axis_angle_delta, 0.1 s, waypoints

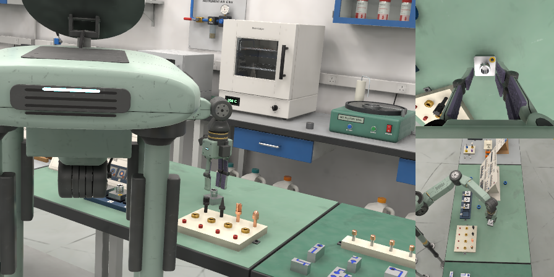R 607 -398 63, 0 0 -100, 48 -88 0, 44. Base. Camera -1010 -48 584, 96 -19 -22, -18 -98 7

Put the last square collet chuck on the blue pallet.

position: 0.0 0.0 -1.6; rotation: 0.75 -0.56 0.35 0.4
base: 0.0 0.0 0.0
